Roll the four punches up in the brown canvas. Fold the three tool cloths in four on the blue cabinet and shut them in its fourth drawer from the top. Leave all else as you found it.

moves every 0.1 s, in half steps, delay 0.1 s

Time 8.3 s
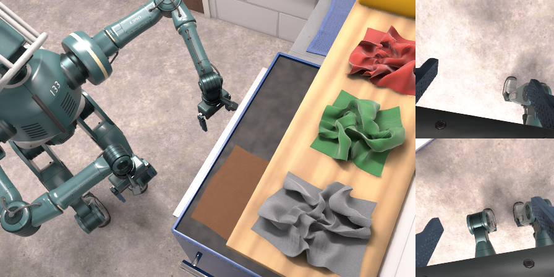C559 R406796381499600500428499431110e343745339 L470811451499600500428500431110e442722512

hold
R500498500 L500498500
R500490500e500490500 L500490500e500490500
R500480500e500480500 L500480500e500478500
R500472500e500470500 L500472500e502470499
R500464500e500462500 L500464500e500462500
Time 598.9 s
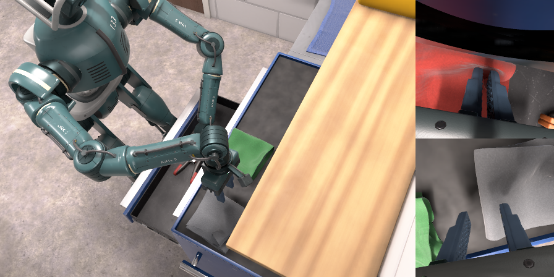C559 R483746353504599486450490414038e406707360 L483849417543585468450493414009e471756493

L493482504
L491474508
L485470511500500500497e518480511
L482464513502500503503
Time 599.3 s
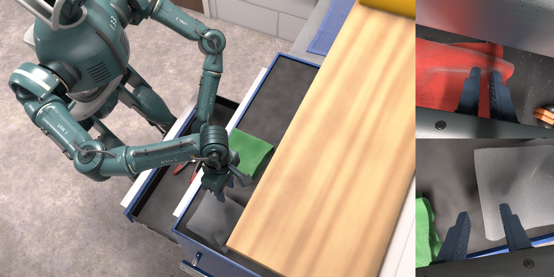C559 R483746353504599486450490414038e406707360 L481844418543585468450493414010e474754495

L476456519504500507500
L469452523504500507507
L465448523505500509500
L466440522505500509503e521464516
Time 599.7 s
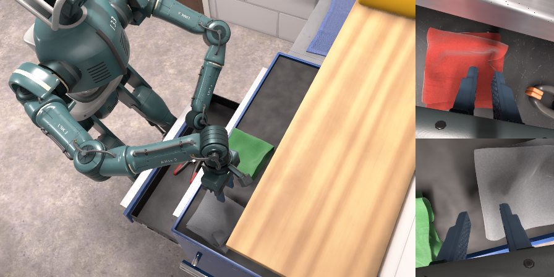C559 R483746353504599486450490414038e406707360 L473831423537588471450493413021e479748499

L470436520506500510500e520460511
L474434515508500509500e519460510
L477428511509502511500e518458508
L477420511507502512504e518454511
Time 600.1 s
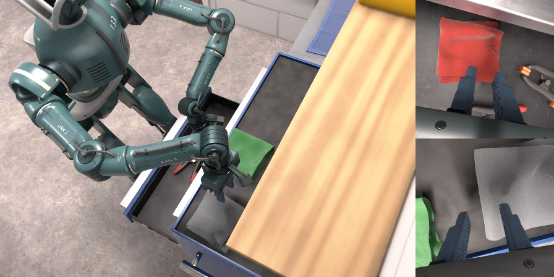C559 R483746353504599486450490414038e406707360 L468818426531592475450494414022e483739502

L477416511507500512500e516452507
L478414510510500513503e514450504
L481412507510500513500e512448500
L484410505507500512500
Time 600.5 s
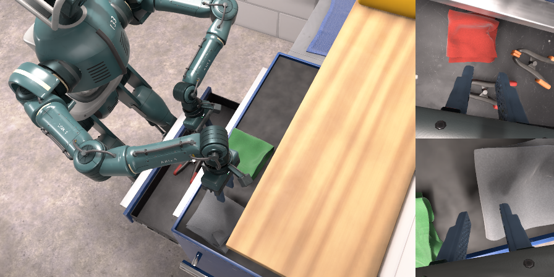C559 R483746353504599486450490414038e406707360 L463798429522596481450494413029e486727503

L488412503507500512500
L493412500508500509503
L498408497506500506500
L502404492503500505500e502448496
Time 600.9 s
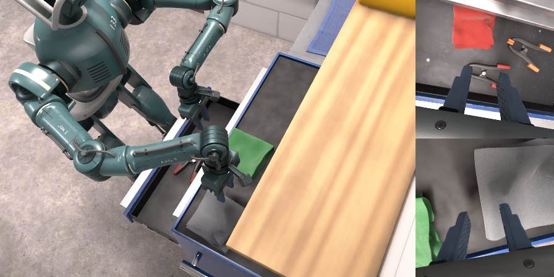C559 R483746353504599486450490414038e406707360 L462778429516598486450495413032e487717503

Re500502500 L508402486503500505500e499444494
L512402481502500503503e498446492
L516406479502500503500
L517416478502500503500
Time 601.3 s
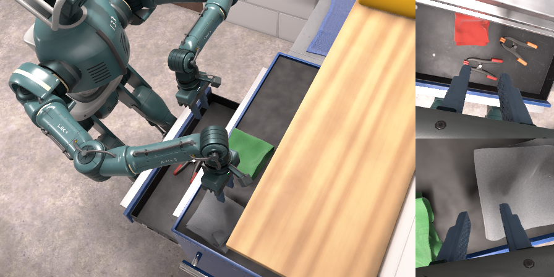C559 R483746353504599486450490414038e406707360 L464756425513598487451495413035e487706501

L521434476502502503500
L526448473502500503500
L535462468500500504500
L547470461
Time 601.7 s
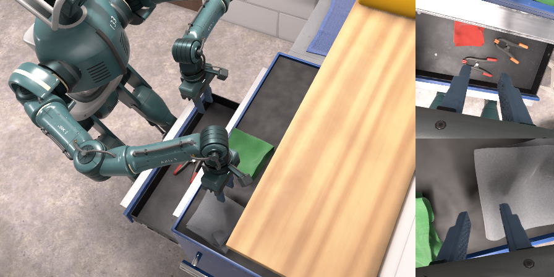C559 R483746353504599486450490414038e406707360 L470744419509599488450494413035e485701497

L558476452498500501500
L567480447497500502500
L568486449
L564494451498500501500e482494457
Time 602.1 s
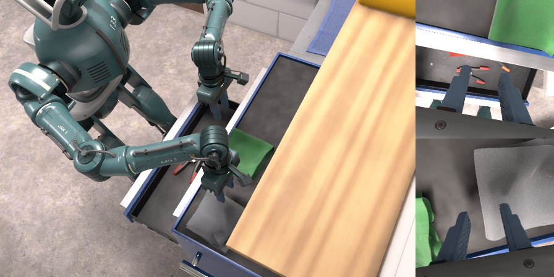C559 R483746353504599486450490414038e406707360 L484739408507599487450492414035e483700489

L557502455498502501500e481496460
L551508461498504501500
L549518465498504501500
L545526469498502501500
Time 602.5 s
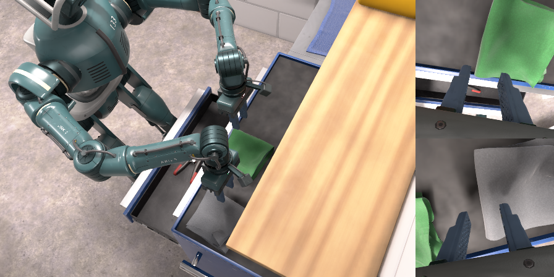C559 R483746353504599486450490414038e406707360 L496741399505599486448491415035e478700479

L534528475498502501500
L523522484498502501500
L512512493
hold
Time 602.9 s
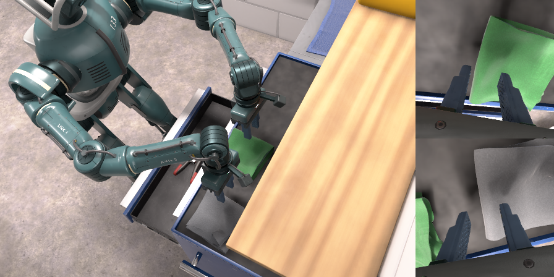C559 R483746353504599486450490414038e406707360 L501746395504599485448489416035e476703474

hold
R501504497500502500500 L501504497
R501510495 L502510496
R501516490501504502500 L504518495501500502500
R502520487501506502500 L503522494
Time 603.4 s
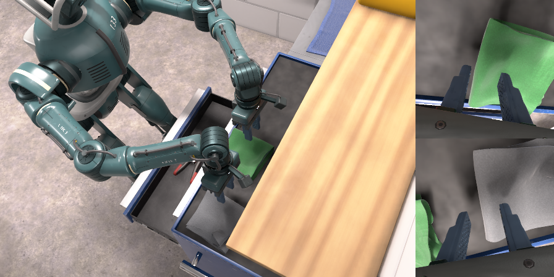C559 R483747352504599486449490414038e407708360 L502747395504599485448490415035e475704473

R502522487501506502500 L503524494501498502500
R503522489501506502500 L504524495503498501500
R504516491501506502500 L502520496
R502512492 L501514497
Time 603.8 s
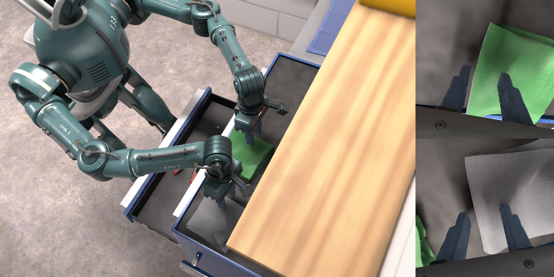C559 R484752349502599487445490417038e408710362 L503753394503599487448490415035e474707470

L502506499
hold
hold
L500500500
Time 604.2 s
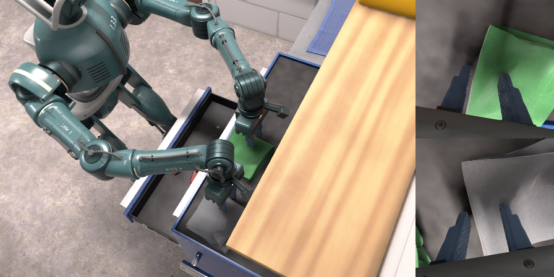C559 R484753348501599487445490417038e409710362 L503754393503599487448490415035e473707470

R500502500 L500502500
hold
R500504500 L500504500
R500504500 L500506500
R500506500 L500506500499500503500
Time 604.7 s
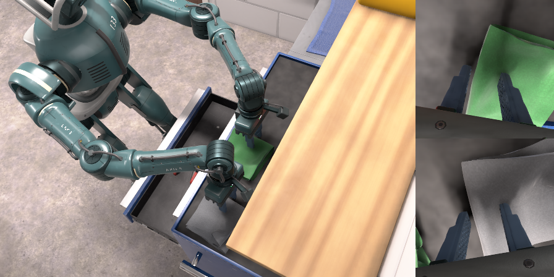C559 R484754348501599487445490417038e409710362 L503755393503599487448490415035e474707470

R500506500500502500500 L500506500
R500506500 L500506500500500500500
R500506500 L500506500
R500504500 L500506500
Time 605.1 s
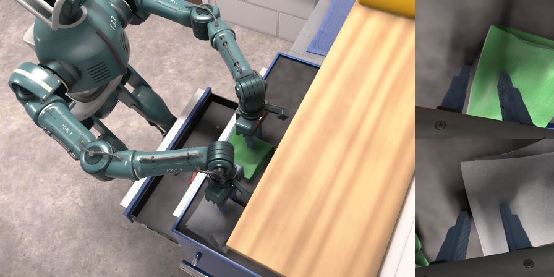C559 R484755348501599487444490418038e408711362 L503756393502599487449490415035e474708470

R500500500 L500500500
hold
hold
hold
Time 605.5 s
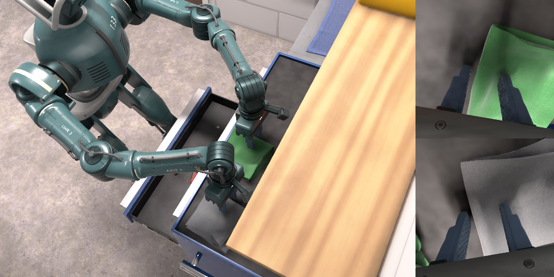C559 R484755348501599487444490418038e408711362 L503756393502599487449490415035e474708470

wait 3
R500502500 L500502500
R500504500 L500506500
R500506500 L500510500
R500508500 L500510500
L500510500
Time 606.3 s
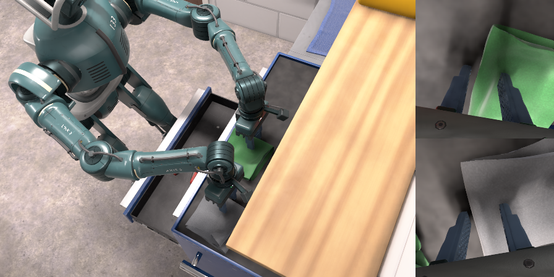C559 R484755348501599487444490418037e408711361 L503757393502599487449490415035e474709470

R500510500 L500512500
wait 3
R500510500498500501495 L500510500499500503497
R499510498 L499510498
R497510495499500503495 L498510497499500503495
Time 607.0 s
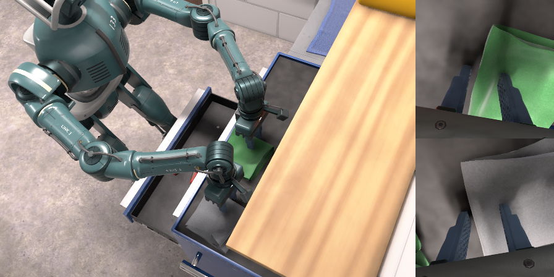C559 R484755349502599486444490418032e408711361 L503757394502599487449490415031e474709470

R496510493 L497510495
R495510491499500503496 L495510491500500500494
R494512490 L494510490
R494512490499502503493
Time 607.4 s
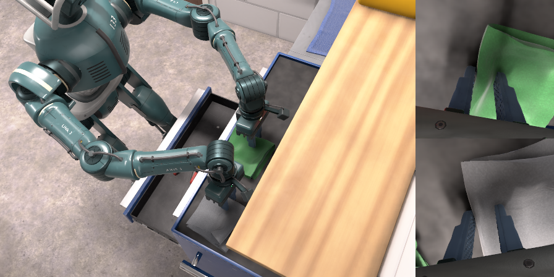C559 R484755349502599487444490418026e408711361 L503757394503599487449490415023e473709470

R493512488 L495510491499500503497
R493510488498500501497 L495510491499500503492
R494512490
R496512493499500503493 L500512496
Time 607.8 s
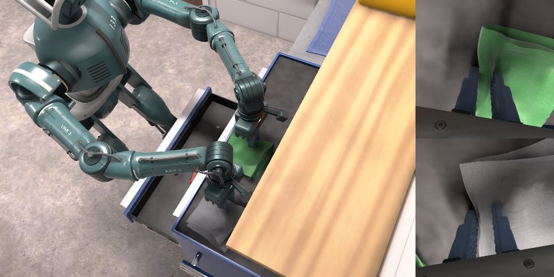C559 R483755348502599486444490418019e407712360 L502757392502599487449489415015e473709469

R496512493 L499512494500500500497
R497512495501500502494 L497512495500500500494
R497512495 L497512495
R499512494500500500494 L497512495501502502494
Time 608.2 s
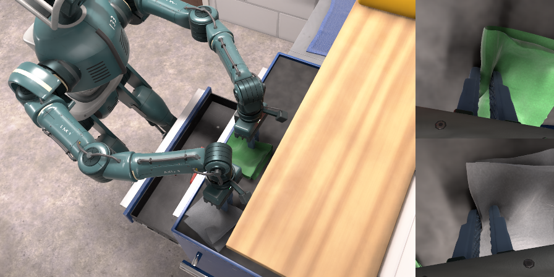C559 R483755347502599486444490418012e407711360 L502757392502599486449489415013e473709469

R498512492500500500494 L497512495503502501494
R498514492501502502495 L499512494503500501494
R498514492501502502495 L499510494500500500494
R499514494 L499510494500500500495
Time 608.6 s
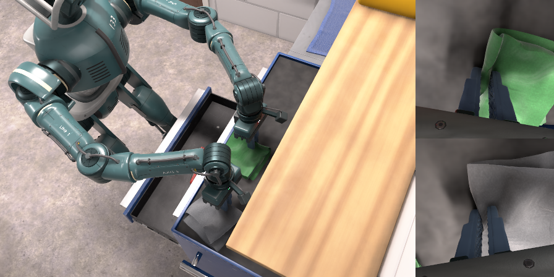C559 R482755347502599486444490418008e407711360 L501757391502599486449489415011e472709468

R499514494 L500512496
hold
hold
hold
R501512497501500502490
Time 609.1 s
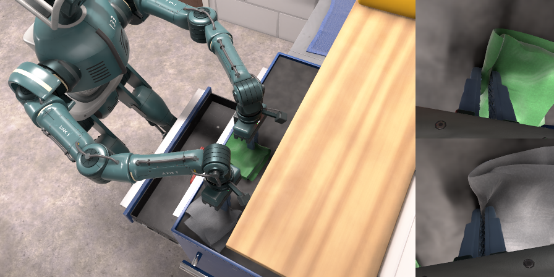C559 R482755346502599486444490418004e407711360 L501757391502599486449489415011e472709468

R501510497 L499510498
R501506497 L499504498
R499500498 L499496498
R499492498500498500500 L498488497
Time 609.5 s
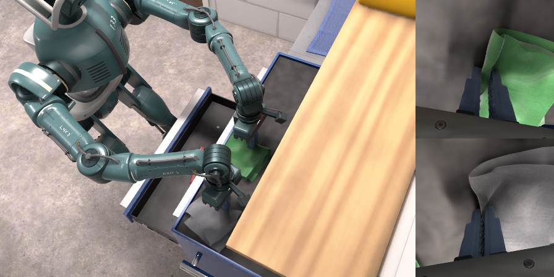C559 R482755346501599487444490418003e407711360 L501756391502599487449489415010e472709468

R496484498 L496478498502502499500
R494474497502498499500 L494468497503500498500
R490466494503496498500 L492462493503498498500
R489460493504496495500 L491458492502498496500
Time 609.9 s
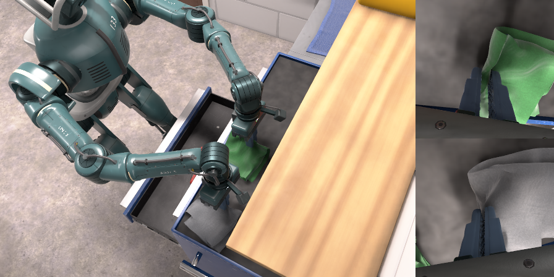C559 R481749345503599488446491417003e405709359 L500750390503599488449491414010e469705465

R486454492504496495500 L490456494504498495500
R484452493502496496500 L493454500504498495500
R484452496504496495500 L493450504505500497500
R480448498505498497500 L494446510505500497500
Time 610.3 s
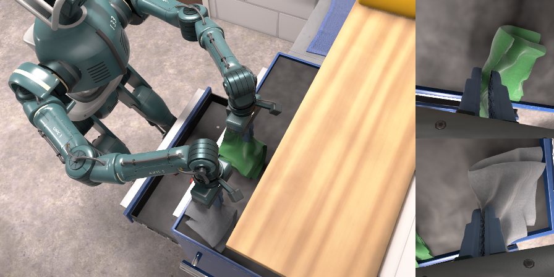C559 R477739344507599491448496415003e401705356 L498739390506599492450496414010e465699462

R477444500503498498500 L492446514
R474446503503496498500 L495448519503500498500
R474452503504496500500e476476491 L495452524503500498500
R472458504e479476491 L495458526503500498500
